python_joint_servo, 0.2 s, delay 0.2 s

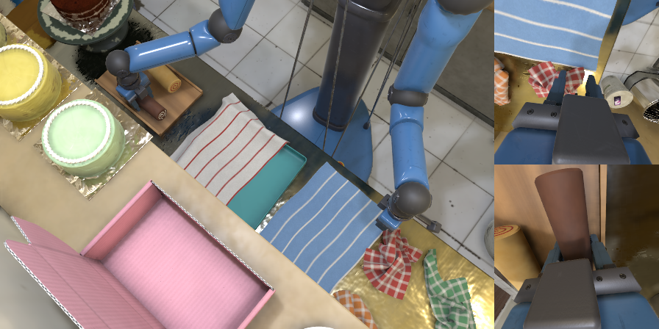R joints 40 16 77 0 -93 -121, 428 -504 847, 0 0 -100, 99 -15 0, 52. L joints 22 0 112 0 -112 -123, 403 347 929, 0 0 -100, -98 20 0, 40. Torso joints 766. Base. Camera 769 198 2078, -25 -22 -94, -53 85 -5
right.servo_j([0.692, 0.274, 1.351, 0.000, -1.629, -2.109])
right.gripper.move(0.052)
left.servo_j([0.386, 0.007, 1.950, -0.002, -1.954, -2.155])
left.gripper.move(0.040)
torso.move(0.766)
base.move(0.000, 0.000, 0.000)

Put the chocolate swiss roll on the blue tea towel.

right.servo_j([0.694, 0.270, 1.409, 0.000, -1.683, -2.110])
right.gripper.move(0.051)
